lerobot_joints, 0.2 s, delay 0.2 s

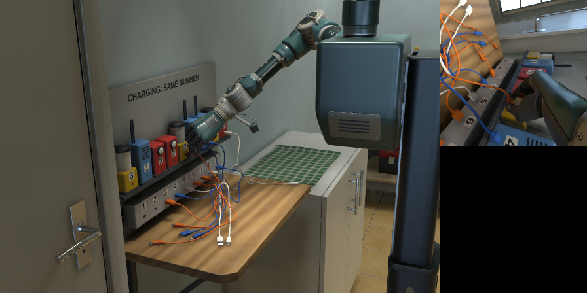R joints 110 54 -143 105 6 7 25, 567 -161 183, 67 4 -74, -8 100 -1, 0, tips 18 38 123, 16 58 126, 7 45 62, -10 44 56, -22 42 51. Torso joints 825. Base. Camera -146 1043 625, 43 -85 -29, -90 -44 -3
{"j1.pos": 110.3, "j2.pos": 54.0, "j3.pos": -142.8, "j4.pos": 105.1, "j5.pos": 6.4, "j6.pos": 6.6, "j7.pos": 25.4, "grip.pos": 0, "thumb_x.pos": 17.7, "thumb_y.pos": 38.0, "thumb_z.pos": 123.4, "index_x.pos": 16.0, "index_y.pos": 57.8, "index_z.pos": 125.7, "middle_x.pos": 6.7, "middle_y.pos": 44.9, "middle_z.pos": 62.4, "ring_x.pos": -10.0, "ring_y.pos": 43.6, "ring_z.pos": 55.5, "little_x.pos": -22.0, "little_y.pos": 42.1, "little_z.pos": 51.0, "t1.pos": 825.3, "forward.pos": 0.0, "left.pos": 0.0, "turn_left.pos": 0.0}

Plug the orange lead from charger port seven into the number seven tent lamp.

{"j1.pos": 109.4, "j2.pos": 53.1, "j3.pos": -141.8, "j4.pos": 102.7, "j5.pos": 6.6, "j6.pos": 7.1, "j7.pos": 25.4, "grip.pos": 0, "thumb_x.pos": 19.4, "thumb_y.pos": 72.1, "thumb_z.pos": 105.1, "index_x.pos": 23.8, "index_y.pos": 21.7, "index_z.pos": 104.6, "middle_x.pos": 6.6, "middle_y.pos": 44.6, "middle_z.pos": 63.1, "ring_x.pos": -10.1, "ring_y.pos": 43.4, "ring_z.pos": 55.6, "little_x.pos": -21.5, "little_y.pos": 41.7, "little_z.pos": 51.1, "t1.pos": 825.3, "forward.pos": 0.2, "left.pos": -0.1, "turn_left.pos": 0.0}
